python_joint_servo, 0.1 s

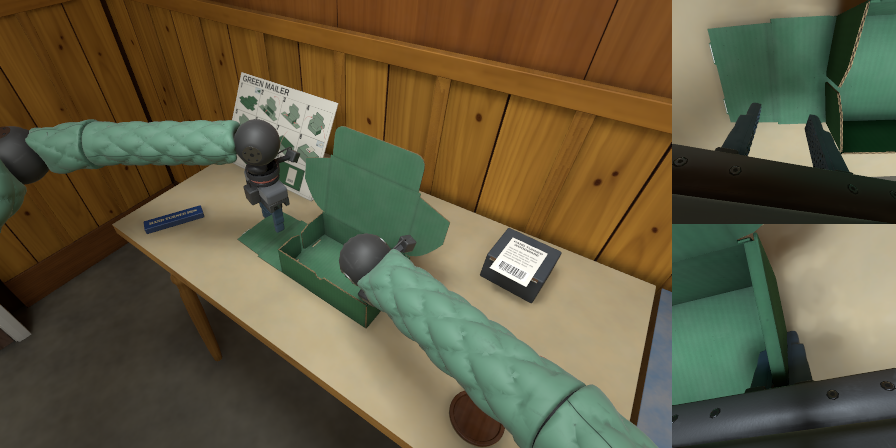R joints 107 40 -110 111 -106 70 -103, 807 -129 26, 41 -2 -91, -3 -100 0, 9. L joints 98 43 -91 102 94 -93 41, 793 176 93, 3 2 -100, -31 -95 -3, 50. Torso joints 460. Base. Camera 360 -347 697, 57 45 -69, 60 -80 -2
right.servo_j([1.859, 0.698, -1.924, 1.938, -1.859, 1.214, -1.797])
right.gripper.move(0.009)
left.servo_j([1.712, 0.743, -1.592, 1.775, 1.644, -1.617, 0.718])
left.gripper.move(0.050)
torso.move(0.460)
base.move(0.000, 0.000, 0.000)

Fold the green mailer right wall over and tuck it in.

right.servo_j([1.857, 0.702, -1.926, 1.943, -1.872, 1.205, -1.802])
right.gripper.move(0.000)
left.servo_j([1.704, 0.775, -1.596, 1.742, 1.668, -1.604, 0.887])
torso.move(0.459)
